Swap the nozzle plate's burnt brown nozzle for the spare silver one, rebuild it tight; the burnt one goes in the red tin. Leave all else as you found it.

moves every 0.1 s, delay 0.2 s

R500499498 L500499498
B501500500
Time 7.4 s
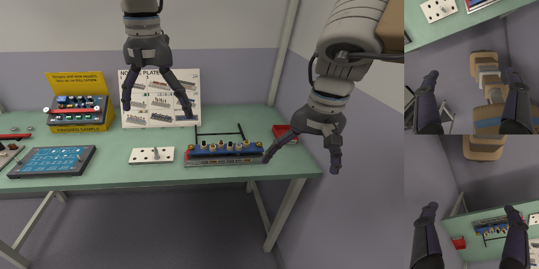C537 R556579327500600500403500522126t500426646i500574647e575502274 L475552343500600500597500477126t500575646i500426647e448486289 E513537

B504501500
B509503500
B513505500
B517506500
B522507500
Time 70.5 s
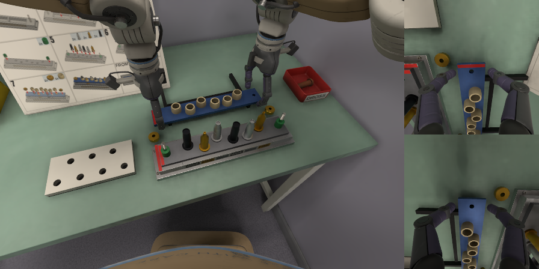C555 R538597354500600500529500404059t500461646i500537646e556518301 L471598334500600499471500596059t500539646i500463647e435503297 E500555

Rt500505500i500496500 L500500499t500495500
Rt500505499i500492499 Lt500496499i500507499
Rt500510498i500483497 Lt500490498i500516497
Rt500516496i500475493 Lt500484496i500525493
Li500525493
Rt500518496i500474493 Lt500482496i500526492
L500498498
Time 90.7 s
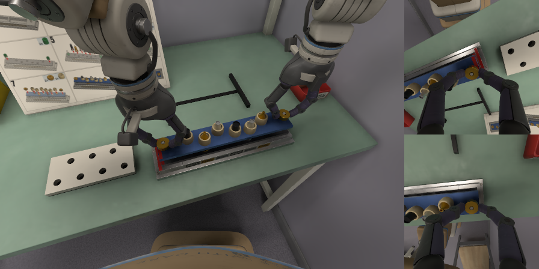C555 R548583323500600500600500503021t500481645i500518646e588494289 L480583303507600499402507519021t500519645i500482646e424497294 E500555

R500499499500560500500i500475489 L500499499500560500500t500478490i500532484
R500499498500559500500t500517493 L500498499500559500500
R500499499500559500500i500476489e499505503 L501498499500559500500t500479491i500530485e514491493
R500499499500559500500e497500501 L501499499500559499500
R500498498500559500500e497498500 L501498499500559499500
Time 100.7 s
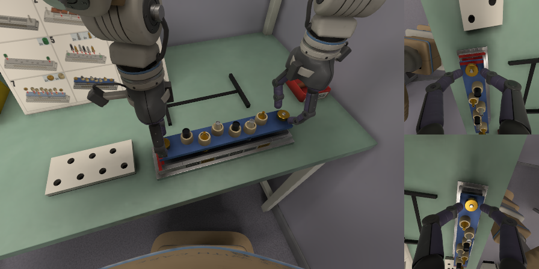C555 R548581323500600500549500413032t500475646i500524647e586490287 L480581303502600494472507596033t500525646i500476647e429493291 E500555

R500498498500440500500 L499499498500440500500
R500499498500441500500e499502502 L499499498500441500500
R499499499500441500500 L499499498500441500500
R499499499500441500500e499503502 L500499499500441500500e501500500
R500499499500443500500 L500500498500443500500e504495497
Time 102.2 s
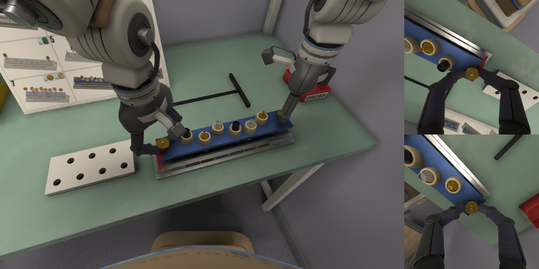C555 R548583323500600500551500586021t500481645i500518646e585489286 L480583303505600505432507427022t500520645i500482646e425499295 E500555

R500498499500533500500 L499498499501533500500
R500498499500547500500 L499498499501547500500
R499498499500556500500i500467483 L499498499500556500500
R499498499500558500500 L500498500500558500500e501495497
R500499499500559500500t500521491i500468484 L500498500500559500500
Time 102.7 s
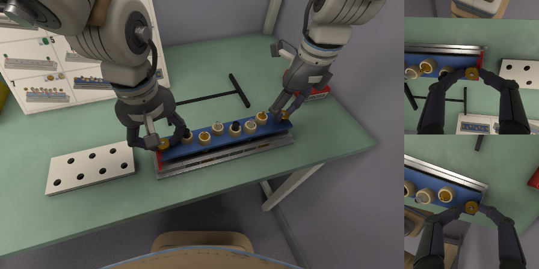C555 R548584323500600500589500546021t500481645i500518646e586491288 L480584303507600502403507475021t500520645i500482646e424498294 E500555

R500498499500560500500 L500498500500559500500t500478490i500532483
R500498499500559500500i500469485 L500498500500559500500
R500499499500559500500 L500498500501560500500e511491494
R500499499500559500500i500470485 L501498499501559499500
R500498499500560500500t500520491e498502502 L501498499500560500500
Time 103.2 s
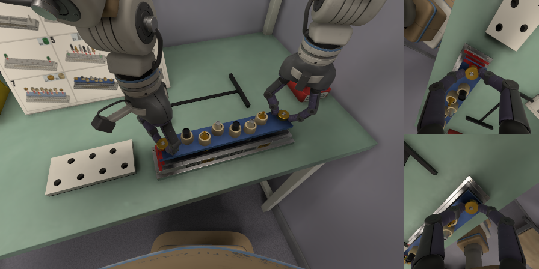C555 R548584323499600500581500441021t500481645i500518646e589496291 L480584303504600494434507575021t500519645i500482646e426495293 E500555

R500498499500559500500 L501498499500559500500
R500498498500560500500e497499500 L501498499500560500500e516489491
R500499499500559500500e496498500 L501498499500559500500
R500498499500559500500 L501498499501560500500
R500498498500559500500e498501501 L501498498501559499500
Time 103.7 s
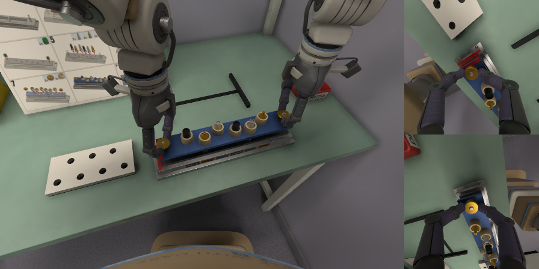C555 R548584323500600500482500402021t500481645i500518646e590498291 L480584303497600493539507592021t500519645i500482646e433489289 E500555

R500499498500559500500 L501498498500559500500
R500498498500560500500e498499500 L501498498500560500500
R501498498500560501500e498498500 L501498498500560500500
R500499498500558500500e499501501 L500498498500558500500t500478490i500534482
R500499498499560500500e498501501 L500498498500560500500
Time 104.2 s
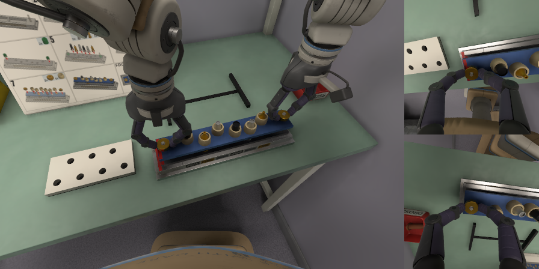C555 R548584323500600500404500472021t500481645i500518646e590498291 L480584303493600500600507506021t500519645i500482646e440484283 E500555

R500498498500559501500 L500498498500559500500
R500498498500561500500e499501501 L500498498500560499500
R500498498500558500500e497499500 L500498498500558500500e493498499
R500498498500550500500t500521491i500469484 L499498498500551500500
R500498498500542500500t500516494i500476490 L499498498500542500500t500483493i500526488
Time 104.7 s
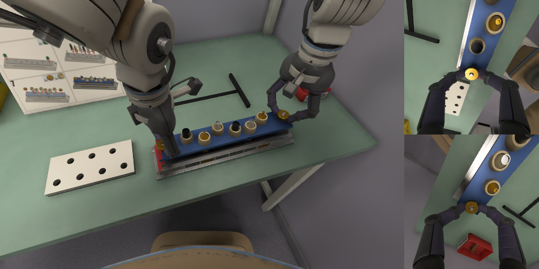C555 R548584323500600500433500574021t500481645i500518646e590498291 L480584303497600506549507413021t500519645i500482646e441479277 E500555

R500498498500526500500t500505498i500491497 L500498499500525500500t500494498i500509497
R500498498500508500500t500499500i500501500 L500497499500507500500t500501500i500499500
R499494498500481500500t500497500i500503500e497494498 L500494499500481500500t500503500i500497500
R499491499500457500500t500496500e495489495 L500491499500458500500t500503500
R500493499500446500500e495490495 L500493499500446500500
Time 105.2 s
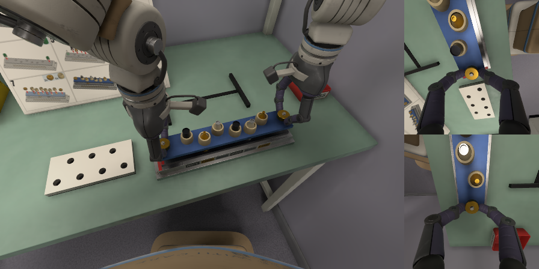C555 R548583323500600500474500596024t500480645i500521647e590499292 L480583303500600507505507400025t500521645i500480646e439478277 E500555

R500497499500443500500t500499500i500502500e495492496 L499497499500442500500i500497500
R499498499500440500500t500499500 L500499499500440500500
R499499499500440500500t500499501i500502500 L500499500500440500500t500501500
R499499499500440500500 L499499499500441500500t500501501e500509510
R500498499500441500500 L499499499500442500500t500501501
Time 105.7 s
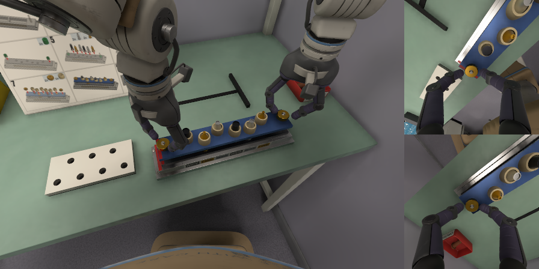C555 R548581323500600500403500526030t500476645i500523646e588494290 L480581303494600503588507454030t500523645i500477646e439481280 E500555

R499498498501440500500t500499500e493491495 L499499499500440500500i500499500
R499499499501441500500 L499499499500441500500
R499498499500441500500e496499500 L499499499500441500500
R499498499500441500500 L499499500500440501500
R500499499500441500500e499502502 L499499500500441501500
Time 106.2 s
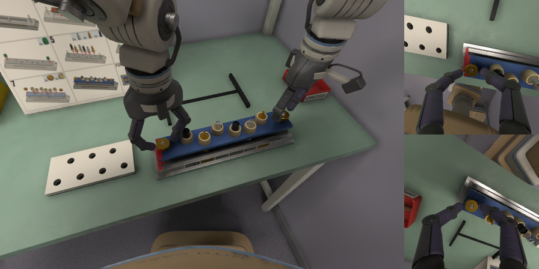C555 R548581323500600500434500425033t500475646i500524646e586490287 L480581303495600496581506558032t500525646i500476646e436486285 E500555

R500498499501440500500 L499499499500440500500
R499498499501440500500e499502502 L499499498500441500500e487509508
R499498498501440499500 L499499498500441500500
R500499498500440500500e499502502 L499499499500440500500
R500499499500441500500 L498499499500441500500
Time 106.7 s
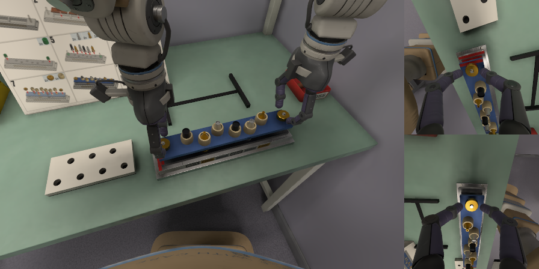C555 R548581323500600500539500408033t500475646i500524646e586490287 L480581303501600493483507598033t500525646i500476646e430492291 E500555

R500499499500442500500e499503502 L499499498500441500500
R499499499500442500500 L499500498500441500500e493507504
R499503499500444500500e500505504 L500503498500444500500
R500506499501447500500t500505500i500495500 L500506498500448500500t500495500i500504500
R500505499501467500500 L500505499499467500500
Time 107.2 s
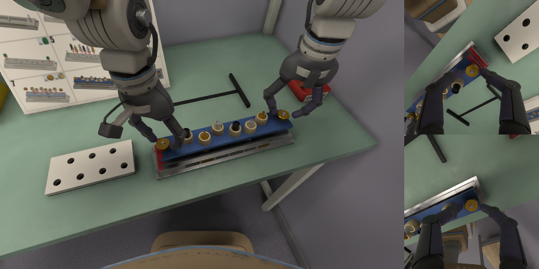C555 R548582323500600500600500493033t500475646i500524646e586490287 L480582303507600498405507529033t500525646i500476646e424497293 E500555

R500500499500486500500t500505500 L499501499500486500500t500495500i500504500
R500499498t500504499i500494498 Lt500499499i500501500
Rt500515494i500477491 L500499498500499500500t500490496i500512496
Rt500526488i500463480 Lt500480491i500528487
Rt500526487i500462479 Lt500470485i500541477
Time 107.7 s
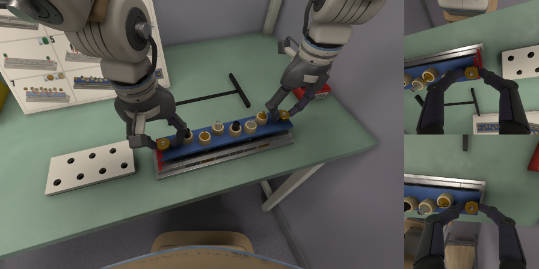C555 R548584323500600500594500533024t500480646i500520646e586491287 L480584303507600501401507488026t500521646i500478646e424499295 E500555

R500498498500503500500t500525488i500465481 L500498499500504499500t500469484i500542475
R500498498500522500500t500523490i500467483 L500498499500523499500
R500498499500543500500t500522490i500468484 L501498499500543500500t500471485i500540477e503495498
R500498499500555500500t500521491i500469485 L501498499500554500500t500472486i500538478
R500498498500558500500t500520492i500470486 L501498499501558500500t500473487i500537480
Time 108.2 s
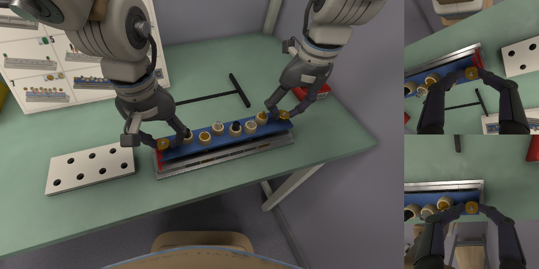C555 R548584323500600500599500511021t500481645i500518646e587491288 L480584303507600499401507511021t500518645i500481645e423499295 E500555

R500498499500558500500i500471486 L501498499500559500500t500474487i500536480e509492496
R500499499500560500500t500519492i500472487 L501498499500560500500t500475488i500535481
R500499498500559500500 L501498499500559499500
R500498498500560500500t500518492i500473488e500507504 L501498499500560499500e514490493
R500498499500560500500i500474488 L501498498500560500500
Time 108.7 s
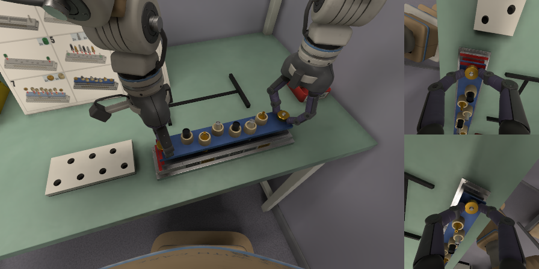C555 R548584323499600500556500417021t500481645i500518646e589496291 L480584303502600493464507593021t500519645i500481645e428495293 E500555

R500498498500560500500t500518493i500474489e497501501 L501498498501560500500
R500499498500558500500t500517493i500475489 L500498498500558500500
R500498498500559500500e496499501 L500498498500559500500
R500498499499559500500 L500498498500559500500
R500498499500560500500e497501502 L500498498500560500500
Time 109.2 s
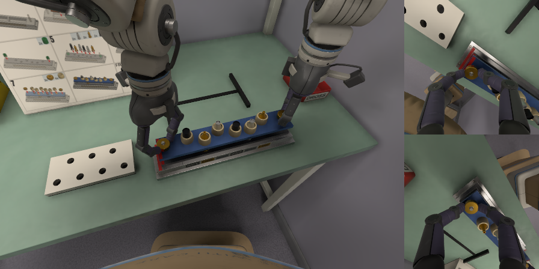C555 R548584323499600500451500413021t500481646i500518646e590498291 L480584303495600495567507574021t500518645i500481645e435489288 E500555

R500499498500560500500t500516494i500476490e498499500 L500498498500559500500t500476489i500534482
R500498498500560500500 L500498498500560499500
R500498499500560500500i500477490e498500500 L500498499500560499500e504490489
R500499499500559500500 L499498499500559500500
R500498498500560500500e498499500 L499498499501560500500
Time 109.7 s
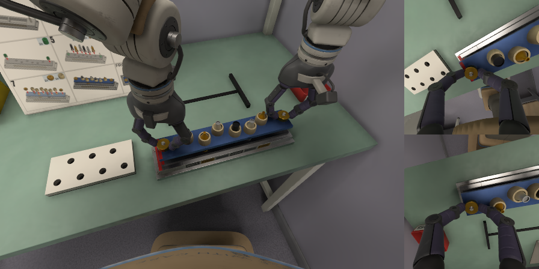C555 R548584323500600500400500506021t500481646i500519646e590498292 L480584303494600502596507472021t500518645i500481646e439484283 E500555

R500498499500560501500t500515494i500478491e499499500 L499498499500560500500t500477490i500533483
R500498498500557500500t500514494 L499498499500557500500
R500499498500552500500i500479491 L499498499500551500500
R500499499500534500500t500514495i500478491 L499498499500533500500
R501499499500515500500 L499498499500515500500
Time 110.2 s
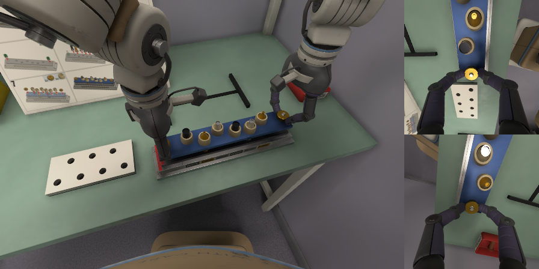C555 R548584323500600500459500591022t500481646i500520647e590499292 L480584303499600507519507402021t500518645i500481646e439480278 E500555

Rt500514495i500476490 Lt500478490i500532484
R500499499500501500500
hold
Rt500513495i500478491
hold
Ri500480492
Rt500512495
hold
L499498500
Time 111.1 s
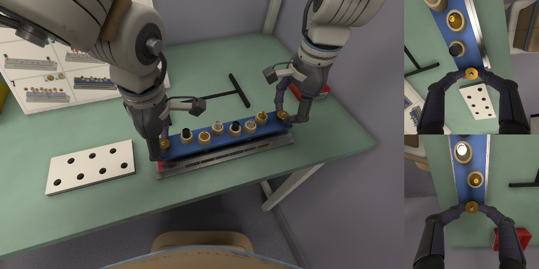C555 R548584323500600500479500598021t500481645i500519646e591500293 L480584303500600507499507400021t500519645i500481646e438479278 E500555

Rt500513495i500479491
Rt500514495i500478491
Ri500477490
Rt500507498i500488496 Lt500489496i500517494
Rt500500499i500500501 Lt500499500i500501500
R499496498t500498500i500502500e497495498 L499496499t500502500i500498500
R499492498t500496500i500504500e496491496 L499492499t500504500i500496500
R499485499t500499500i500500499e496489494 L499485499t500500499i500499499
R499477499t500498500i500502500e495486492 L499477499t500501500i500498500
R499469501t500489500i500511500e492482489 L498470500t500511500i500489500
R499463504t500487500i500513500e487476486 L497463503t500513501i500487501
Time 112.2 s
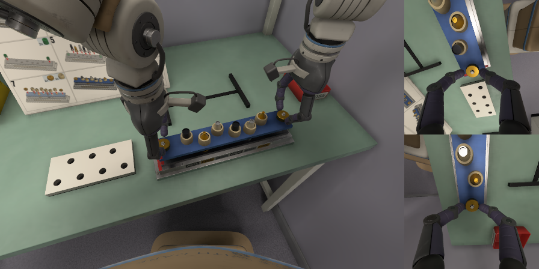C555 R548581323500600500480500598028t500478646i500522647e590497291 L480581303500600507498507400028t500523646i500478646e437477276 E500555

R499459507i500510500e481475485 L495460505t500511500
R499456509t500489501i500511500e477478486 L494457508t500510500i500488501
R499463508t500491501i500509500e477484489 L495464507t500509500i500490500
R500473506t500492500i500509500e480487490 L497473505i500492500
R500485503i500505500e486492494 L498485502t500504500
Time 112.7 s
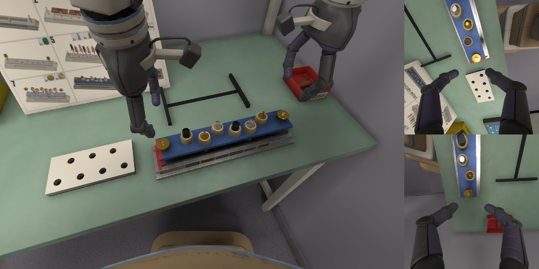C555 R548561327499600500480500598054t500464646i500534647e583485283 L478561306500600507498507400054t500536646i500465647e433471266 E500555

hold
hold
R500499498 L500499499i500499500
hold
hold
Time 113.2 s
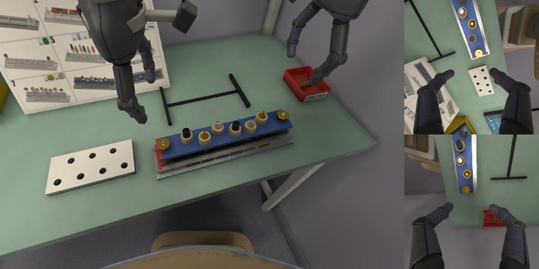C555 R548554329500600500480500598070t500456646i500543647e578481280 L477554308500600507498507400069t500543646i500458647e433469263 E500555

hold
hold
L499500499
hold
hold
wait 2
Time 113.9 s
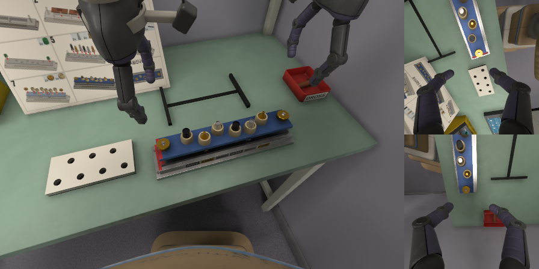C555 R548554329500600500480500598070t500456646i500543647e578481280 L477554308500600507498507400069t500543646i500457647e433469263 E500555

hold
hold
hold
hold
hold
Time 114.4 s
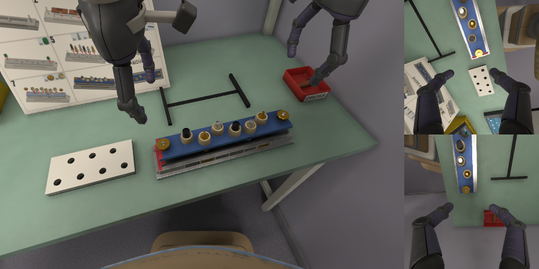C555 R548554329500600500480500598070t500456646i500543647e578481280 L477554308500600507498507400069t500543646i500457647e433469263 E500555

hold
hold
hold
hold
hold
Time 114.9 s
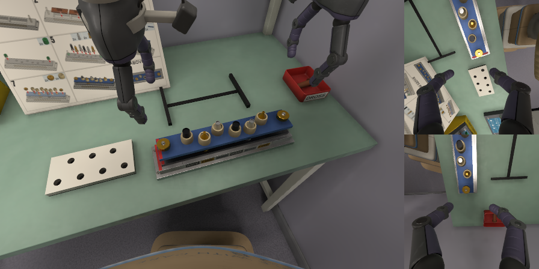C555 R548554329500600500480500598070t500456646i500543647e578481280 L477554308500600507498507400069t500543646i500457647e433469263 E500555

done
